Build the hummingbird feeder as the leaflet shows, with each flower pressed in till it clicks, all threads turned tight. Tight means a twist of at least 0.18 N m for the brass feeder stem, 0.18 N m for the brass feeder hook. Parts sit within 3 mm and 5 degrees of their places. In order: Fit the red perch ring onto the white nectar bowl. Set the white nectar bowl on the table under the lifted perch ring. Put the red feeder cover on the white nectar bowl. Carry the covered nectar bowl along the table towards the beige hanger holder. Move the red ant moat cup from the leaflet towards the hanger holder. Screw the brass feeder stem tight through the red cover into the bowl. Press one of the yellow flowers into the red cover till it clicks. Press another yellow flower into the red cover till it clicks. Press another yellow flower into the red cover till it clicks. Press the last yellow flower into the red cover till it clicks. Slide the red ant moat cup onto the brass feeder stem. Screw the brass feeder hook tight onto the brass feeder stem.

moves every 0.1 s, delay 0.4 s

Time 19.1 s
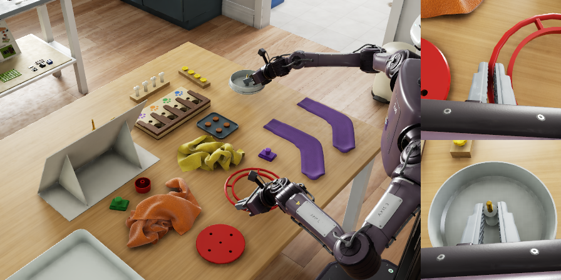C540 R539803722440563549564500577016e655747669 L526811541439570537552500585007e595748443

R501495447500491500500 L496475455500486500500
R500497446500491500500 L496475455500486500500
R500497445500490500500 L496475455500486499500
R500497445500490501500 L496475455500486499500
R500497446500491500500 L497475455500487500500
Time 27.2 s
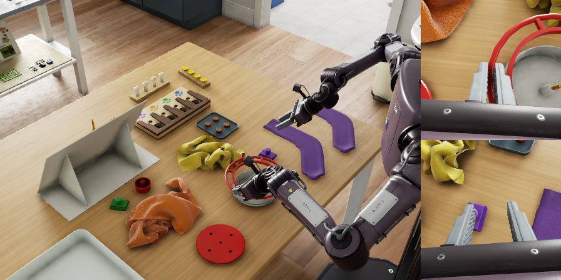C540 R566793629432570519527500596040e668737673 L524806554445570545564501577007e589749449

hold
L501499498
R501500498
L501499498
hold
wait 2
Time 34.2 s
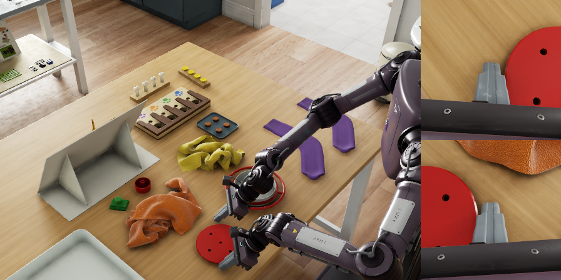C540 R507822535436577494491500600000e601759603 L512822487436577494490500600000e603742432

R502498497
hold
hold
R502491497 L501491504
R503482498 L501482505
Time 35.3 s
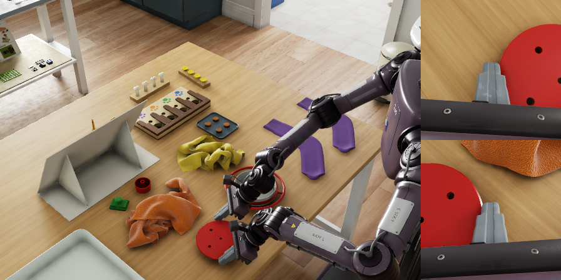C540 R508817534436577495491499600000e601759603 L512817490436576493490501600000e602742433

R522488532500504500500 L517487539501505500500
R522487532500504500500 L517487539501505500500
R523487532499503500500 L517487539501505500500e485510521
R523488533499503500500 L517487540501505500500
R522488533499503500500 L517487540501505500500
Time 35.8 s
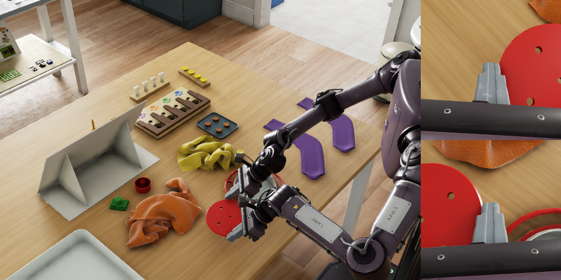C540 R518809550436577499498500600000e609764619 L519809506436577497497501600000e598745438

R522488533499504500500 L517487540501505500500
R523488532499504500500 L517487539501505500500
R522489532500503500500 L517487538501504500500
R520490529500503500500e526513502 L516489536501504500500e487506533
R518492525499503500500 L515491534502504500500e476481525
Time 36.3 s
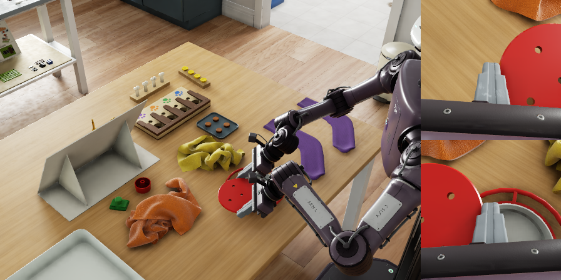C540 R529803569436577504505499600000e621770631 L527803526436576502505501600000e591751449

R516498520499502500500 L513496528501504500500e471465517
R512507514499501500500 L510505521e482477512
R508517508 L508517514
R504525501 L506526508
R502523498 L503523504e505506492
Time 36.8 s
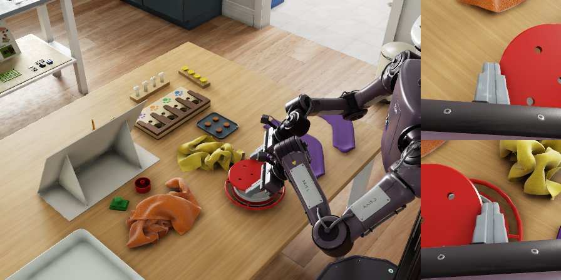C540 R539798587436576509513499599000e635777635 L534798544436576507512500599000e582753465

R502511497 L502511503e503504494
R502502496 L503502502
L503498502501501500500
hold
hold
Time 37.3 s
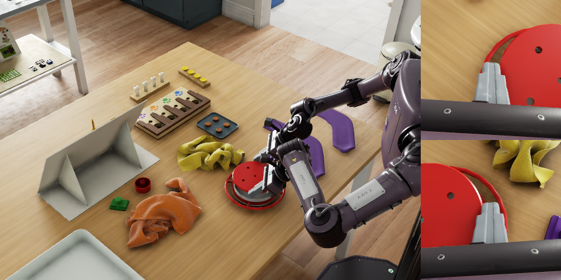C540 R543807593437577510515499599000e639769648 L536807550436576508513501599000e580750467

R501501497 L503501503
R502504498 L503504504
R502506498 L503506504
R501507497 L503507503
R501507496 L502507502
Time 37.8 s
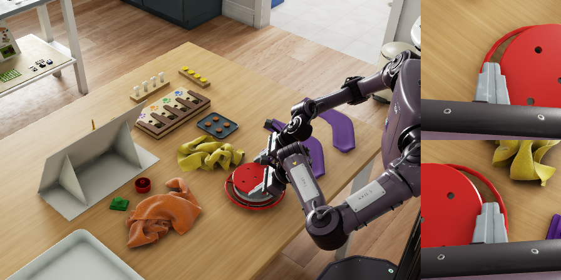C540 R543808593437577510515499599000e639769649 L536808550436576508514501599000e580750466

R501507497 L502507502
R501507497 L502507503
R501507497 L502507502
L502503502
hold
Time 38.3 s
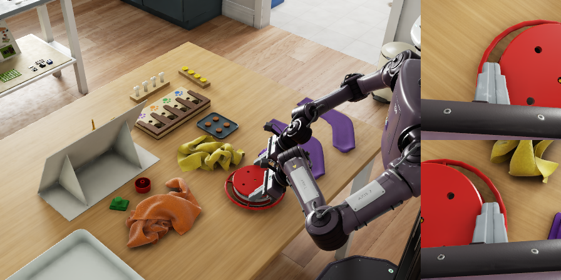C540 R543812593437577510515499599000e639766651 L537812550436576508514501599000e580750466

hold
R502499501 L502499498
R502499504 L501499495
R502499505500500500500 L500499495
hold
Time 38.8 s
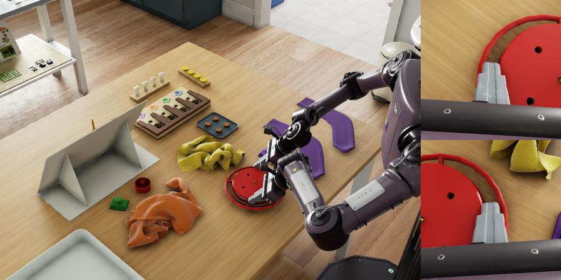C540 R543815593437577510515499599000e638765652 L537815550436576508514501599000e580749465

L501499499
hold
hold
hold
R501499499 L501499499
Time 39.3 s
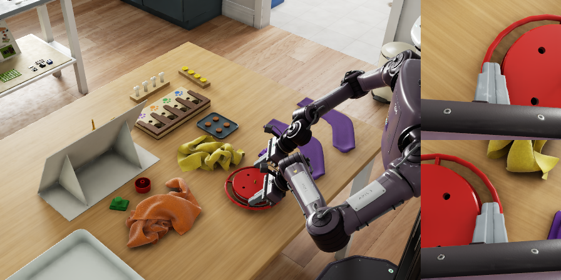C540 R543815595437577509514500599000e639764653 L537815549436576509514500599000e580748464

R501499498
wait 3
R501493500 L501493499
R501487500 L501487499
R501485500 L501485499
R500484501 L501484501500501500535
R500478509500501501500 L502478509500505501500
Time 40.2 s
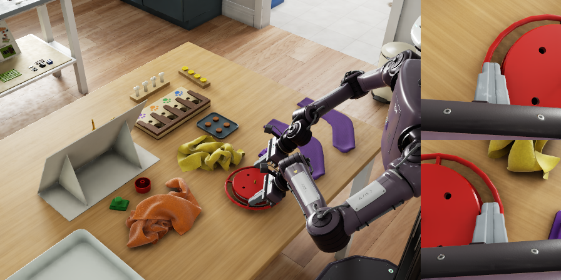C540 R543815594437577509514500599000e639764653 L537815548436576509514500599000e580748463

R501474518 L504472517501511502500
R501477531501502502500 L506472528501518503500
R501482540501503503500 L507476536502524504500
R501485543501503503500e517485520 L507479540502526504500
R501485543501503503500e517483519 L508482538502525504500
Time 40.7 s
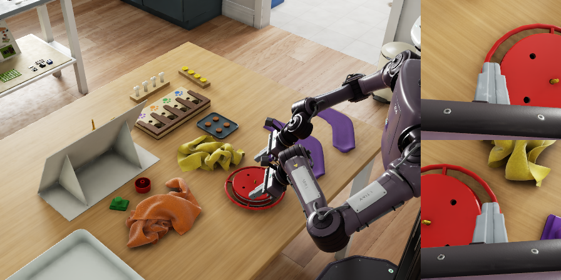C540 R543805597436576510515500599000e641768651 L537805551436576513520500598000e579747464

R500485542501503503500e517481521 L506495526502518503500
R500485540501502503500e516480518 L503508513501510502500
R501491524500501502500 L501509504
R501497507 L501503501501501500500
hold
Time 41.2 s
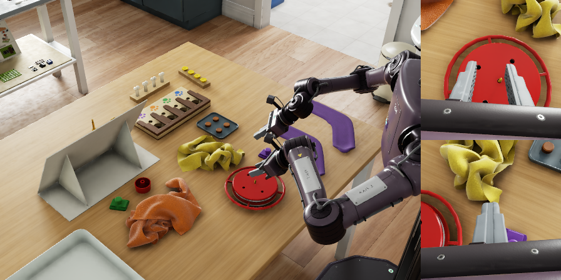C540 R543797617433573513519500598000e649761659 L540794569442571540556500583035e577739463

hold
hold
hold
L502511499
L502523498
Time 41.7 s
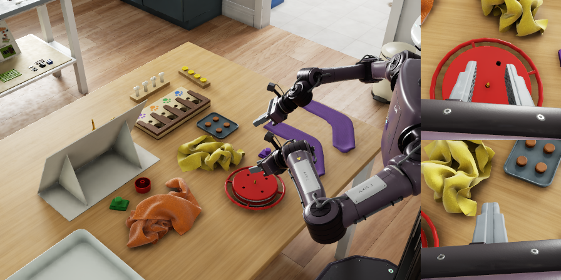C540 R543793628431571515521500598000e654755664 L540797573445570545564500577035e577739463

L502527498
L501526499500500500500
L501521499
L501515499
L501507499
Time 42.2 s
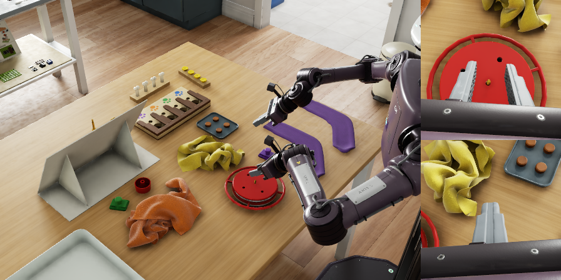C540 R543793628431571515521500598000e654755664 L541802572445570545564500577035e577741462

hold
hold
L501499499500500500465
hold
hold
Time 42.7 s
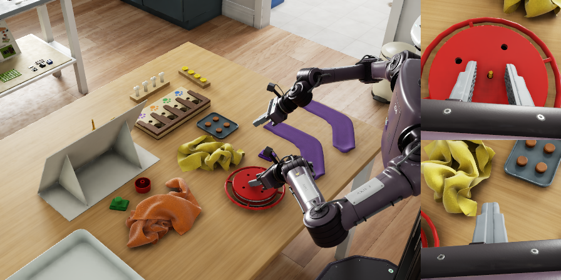C540 R543793628431571515521500598000e654755664 L541812572445570545564500577035e578744463

hold
hold
hold
hold
hold
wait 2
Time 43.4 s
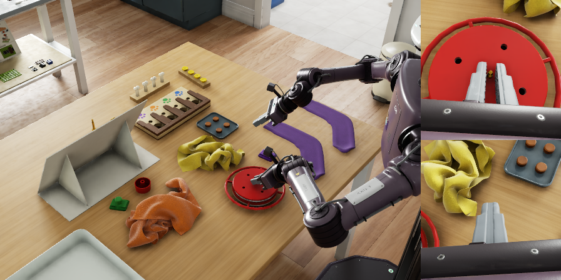C540 R543793628431571515521500598000e654755664 L541812572445570545564500577005e578744463

R507489515500504500500 L501492499
R514479531500508500500 L501482499
R517476536500510500500 L500466500
R517477537501510500500 L501456500
R516476537501510500500 L501451499
R515478534500509500500 L500454499
R510486520500505500500 L500471499
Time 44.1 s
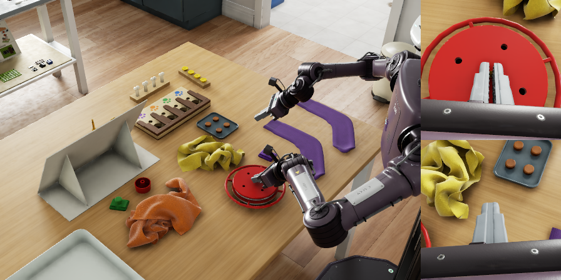C540 R545789635432571519527500596000e656752666 L541809572445570545564500577004e578743463

hold
hold
hold
hold
hold
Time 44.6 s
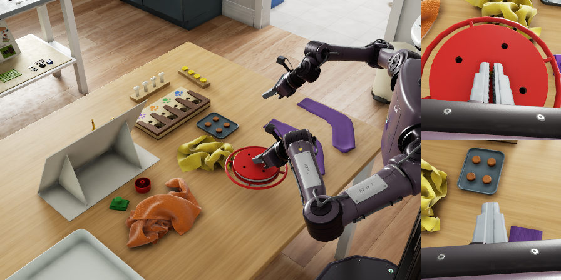C540 R553778653436571529541500591000e661742671 L541787572445570545564500577004e576737463

R502499499
hold
hold
B500501501
B502505510
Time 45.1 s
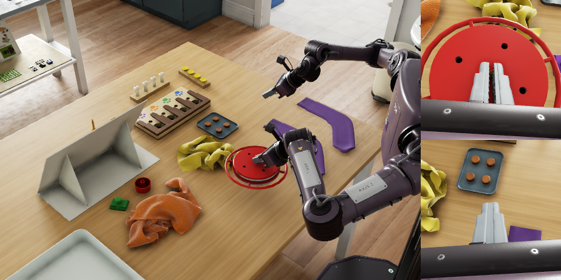C540 R553778653436571530542500591000e661743671 L541787572445570545564500577004e576737463

B506512527
R500498496 B509519544
B511525555
B512527559
B511526556
B509521547
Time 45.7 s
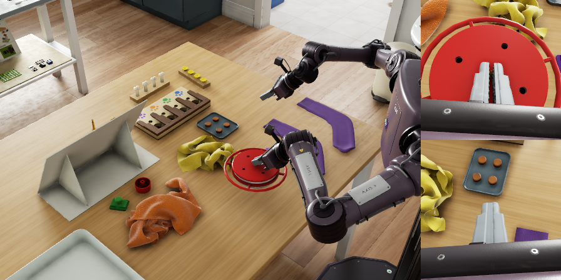C540 R548778647434571527538500592000e654743669 L539787567443570543561501579004e577737458

B506514531
B503506514
B505503512
B512505526
B519510543
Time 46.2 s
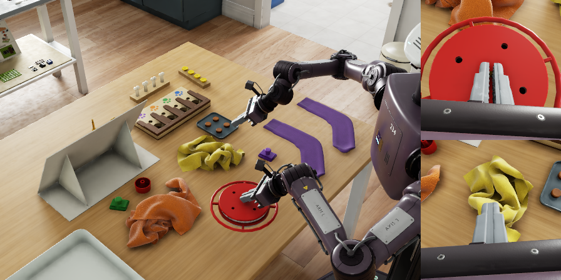C540 R521778605431571514519499598000e621742651 L528788524436570531543500590004e589737428

B524514555
B527516559
B525515556
B520512545
B513507530
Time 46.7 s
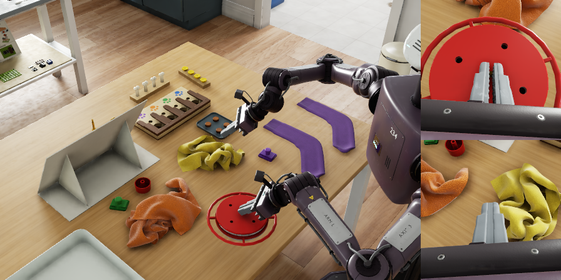C540 R510778590429571506509500600000e605743642 L525787510433570524534501594004e594737418

hold
hold
hold
hold
hold
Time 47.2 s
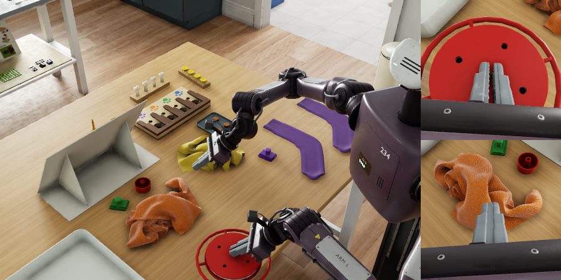C540 R489778550430571494490499600000e574742621 L519788474430570512516500599004e605737398

hold
hold
hold
R499500502500500500540 L502498500
R484507508500499499540
